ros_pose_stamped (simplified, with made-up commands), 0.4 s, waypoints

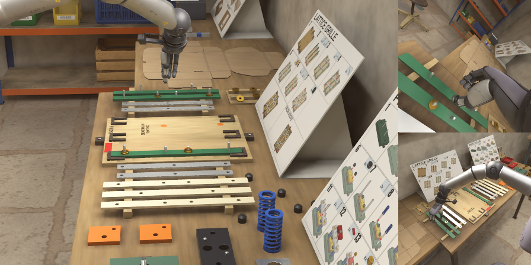R 582 46 67, -10 3 -99, 29 96 0, 28, tips 13 19 105, 18 59 105, 3 59 105, -11 61 103. Base. Camera 113 -1562 628, 30 86 -40, 94 -33 1
pose: {position: {x: 0.5819, y: 0.0464, z: 0.0666}, orientation: {x: -0.147, y: -0.988, z: -0.005, w: 0.051}}
gripper: {position: 0.0282}
thumb: {thumb_x: 0.0129, thumb_y: 0.0186, thumb_z: 0.1046}
index: {index_x: 0.0176, index_y: 0.0595, index_z: 0.1054}
middle: {middle_x: 0.0033, middle_y: 0.0594, middle_z: 0.1051}
ring: {ring_x: -0.0108, ring_y: 0.0605, ring_z: 0.1026}
base: {forward: 0.0000, left: 0.0000, turn_left: 0.000}

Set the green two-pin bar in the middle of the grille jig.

pose: {position: {x: 0.5826, y: 0.0439, z: 0.0242}, orientation: {x: -0.144, y: -0.988, z: -0.007, w: 0.051}}
gripper: {position: 0.0283}
thumb: {thumb_x: 0.0130, thumb_y: 0.0184, thumb_z: 0.1046}
index: {index_x: 0.0175, index_y: 0.0591, index_z: 0.1053}
middle: {middle_x: 0.0033, middle_y: 0.0593, middle_z: 0.1050}
ring: {ring_x: -0.0108, ring_y: 0.0606, ring_z: 0.1026}
base: {forward: 0.0000, left: 0.0001, turn_left: 0.000}
